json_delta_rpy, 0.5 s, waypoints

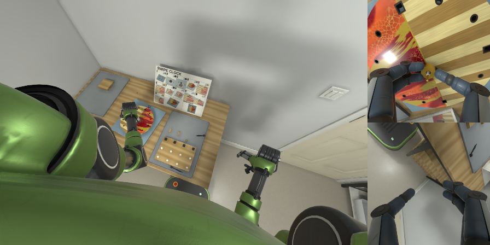R 385 -252 978, 24 35 -91, 52 74 42, 56, tips 0 -37 145, 12 36 147, -12 36 147. L 447 528 902, -3 -4 -100, 60 79 -5, 18, tips 0 19 129, 12 -16 131, -12 -16 131. Base. Camera 92 23 1828, 43 16 -89, 34 -94 0

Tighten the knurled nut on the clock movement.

{"right": {"position": {"x": 0.1, "y": 0.2, "z": 0.1}, "rotation": {"roll": 0.6, "pitch": -0.4, "yaw": 0.1}, "grip": 0.43, "thumb": {"thumb_x": 0.0, "thumb_y": -0.1, "thumb_z": 0.0}, "index": {"index_x": 0.0, "index_y": 0.4, "index_z": 0.0}}, "left": {"position": {"x": -0.4, "y": 0.4, "z": -0.4}, "rotation": {"roll": -0.3, "pitch": 0.1, "yaw": 62.5}, "grip": 0.26, "thumb": {"thumb_x": 0.0, "thumb_y": 7.6, "thumb_z": 0.2}, "index": {"index_x": 0.0, "index_y": -7.5, "index_z": 0.0}, "middle": {"middle_x": 0.0, "middle_y": -6.9, "middle_z": -0.1}}, "base": {"forward": 0.0, "left": -0.4, "turn_left": 0.0}}
